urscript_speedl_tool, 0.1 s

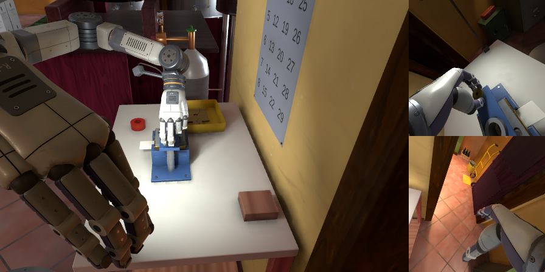R -102 199 178, 0 100 0, 92 0 -38, 96, tips 15 -12 123, 21 106 124, 4 106 125, -13 107 122, -28 104 102. L -89 471 683, 0 100 -2, -3 2 100, 21, tips 16 -30 123, 24 -65 125, 5 -67 125, -10 -43 56, -22 -42 51. Base. Camera 598, 2 56 83, 100 -3 0

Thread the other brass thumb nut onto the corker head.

speedl(in_tool([0.000, 0.000, 0.000, 0.00, 0.00, 0.00]), a=5) # right
rq_move(0) # right
set_thumb([0.000, 0.000, 0.000]) # right
set_index([0.000, 0.000, 0.000]) # right
set_middle([0.000, 0.000, 0.000]) # right
set_ring([0.000, 0.000, 0.000]) # right
set_little([0.000, 0.000, 0.000]) # right
speedl(in_tool([-0.004, -0.001, 0.002, -0.04, 0.05, 2.01]), a=5) # left
rq_move(238) # left
set_thumb([0.000, 0.000, 0.000]) # left
set_index([0.000, 0.000, 0.000]) # left
set_middle([0.000, 0.000, 0.000]) # left
set_ring([0.000, 0.000, 0.000]) # left
set_little([0.000, 0.000, 0.000]) # left
set_base([0.000, 0.000, 0.00])
